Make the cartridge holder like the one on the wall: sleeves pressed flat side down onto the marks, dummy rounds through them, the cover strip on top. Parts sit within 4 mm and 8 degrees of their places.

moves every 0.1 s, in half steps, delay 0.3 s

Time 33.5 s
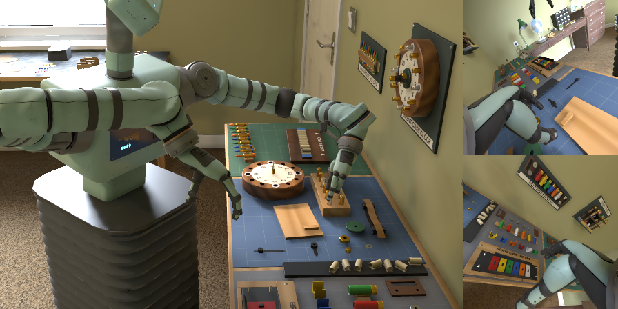C524 R496616453500600499588499453081t513490603i518589604m503590605e409563429 L565658533469595505517500599026t512488604i513433605m505464562e545626613

L489512379499528498500
L490536392499526498500
L493558411499522498500
L494564447501516498500
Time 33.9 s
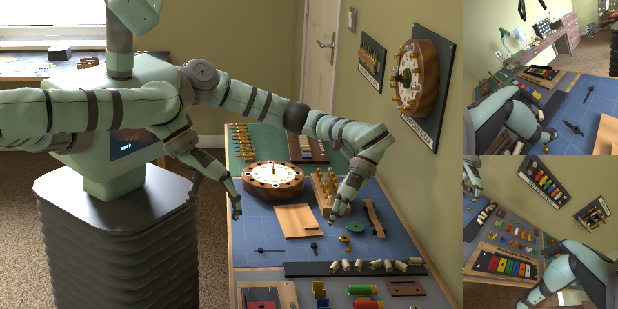C524 R496616453500600499588499453081t513490603i518589604m503590605e409563429 L563659509471595511536500593026t512488604i513433605m505464562e548626590

L494556478501510498500
L495532495
hold
L497498503501500498500
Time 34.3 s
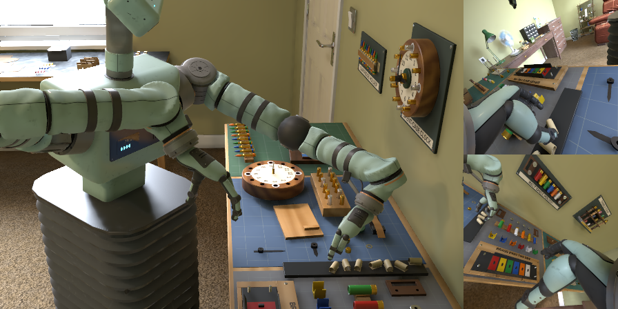C524 R496616453500600500588499453081t513490603i518589604m503590605e409563429 L562671493472595516550500586026t512488604i513433605m505464562e544626563

hold
hold
hold
hold
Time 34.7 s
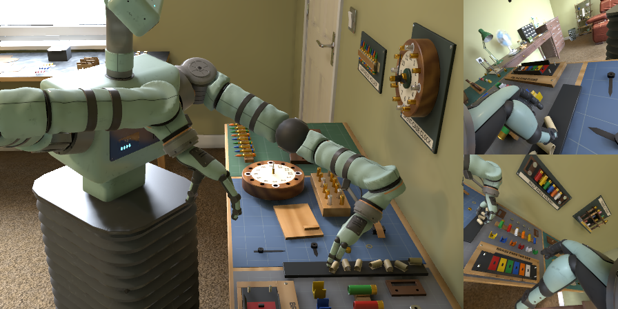C524 R496616453501600499588499453081t513490603i518589604m503590605e409563429 L562674493473595516551500586026t512488604i513433605m505464562e542627560

L499496504
hold
hold
hold
L499512504498502499500t500495500i500505500
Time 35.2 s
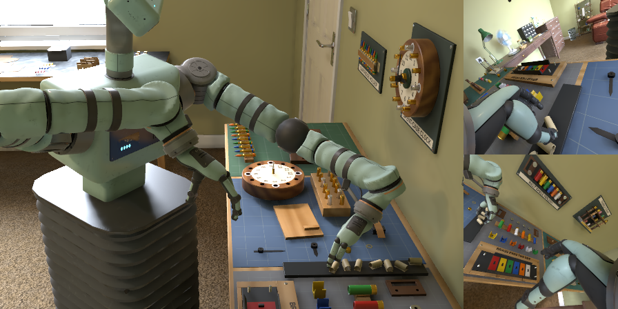C524 R496616453501600500588499453081t513490603i518589604m503590605e409563429 L562674493474595516551500586026t512488604i513433605m505464562e542627560

L501526504
L501522504i500506500
L499512504t500496500i500506500
L497504503t500496500i500506500
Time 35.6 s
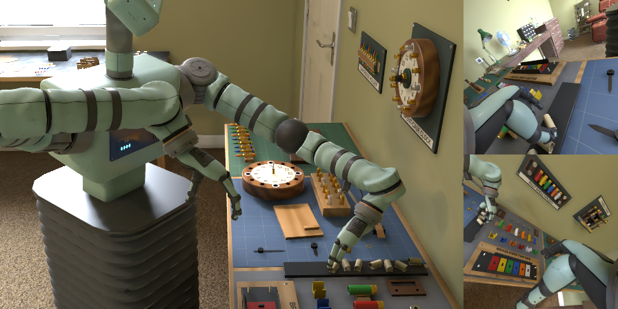C524 R496616453501600500588499453081t513490603i518589604m503590605e409563429 L563677493474595516552500585023t512486604i513435606m505464562e542627560

Lt500496500i500506500
Lt500496500i500506500
Lt500496500i500506500
Lt500496500i500506500
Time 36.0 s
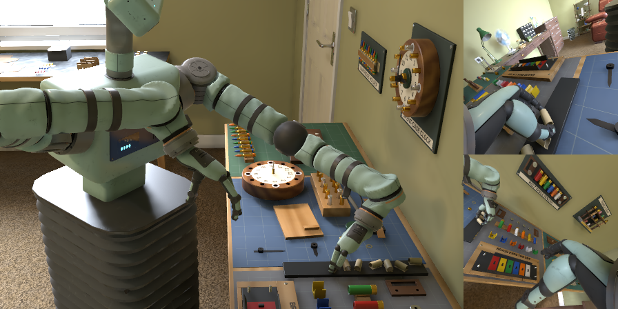C524 R496616453501600500588499453081t513490603i518589604m503590605e409563429 L563680493474595516552500585015t512481604i513442606m505464562e540627558

L497490503t500499500i500503499
L497462503500494500500t501495499i501506498m500500499
L497432512500486500500m500500497
L496414538500474500500t501492498i501506498
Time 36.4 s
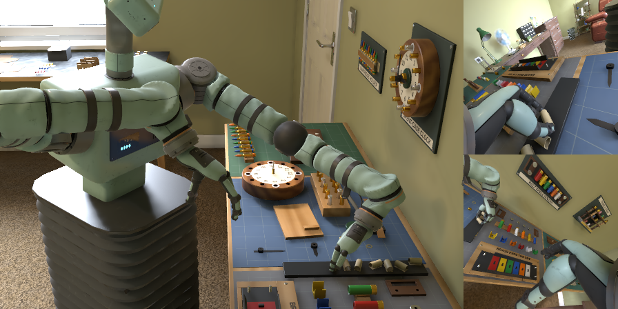C524 R496616453501600500588499453081t513490603i518589604m503590605e409563429 L563680493474595516552500585011t512479605i513447606m505464562e540627558

L491410570499462502500t500493499m500500497
L487432602498458501500
L485462624499458502500m500500497
L483484630499458504500
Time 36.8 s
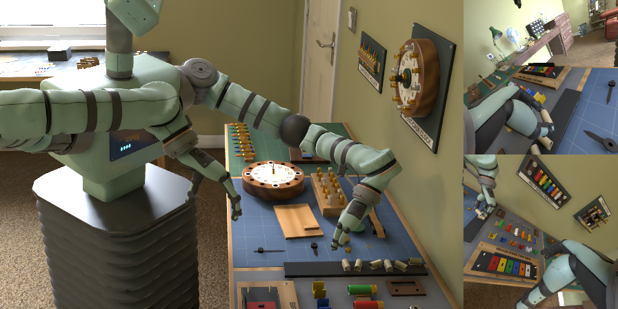C524 R496616453501600500588499453081t513490603i518589604m503590605e409563429 L563665498473595512539499592009t513478605i513449605m506464560e545628571

L483494630499458504500
L483498630501458502500
L485500633501458502500
L487500633499458502500e421456632
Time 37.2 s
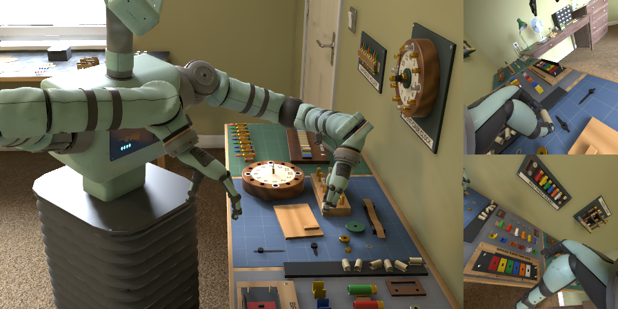C524 R496616453501600500588499453081t513490603i518589604m503590605e409563429 L560658525470595501506501600009t512478605i513449605m506463557e545628607

L489498632499458502500e410454617
L491498632501458502500e402460602
L493500631501458502500e394480585
L498500630502458501500e390500568
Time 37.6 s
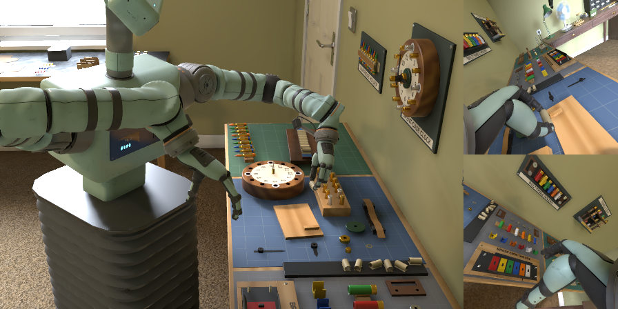C524 R496616453501600500588499453081t513490603i518589604m503590605e409563429 L557658554471595491474502597009t512478605i513449605m506464556e531620640

L501498633502456501500
L505498634502456501500
L507498635502458501500
L509500635502458501500
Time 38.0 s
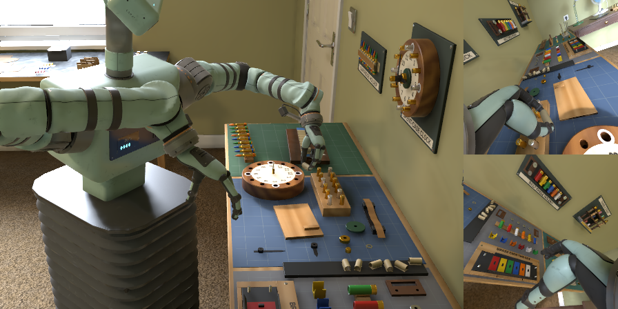C524 R496616453500600500588499453081t513490603i518589604m503590605e409563429 L556658582474595482445501583009t512478605i513449605m506464556e508616660

L509500635502456501500
L511500636502456501500
L513500634502456501500t502493498i501505499m500499499
L513502634502456501500
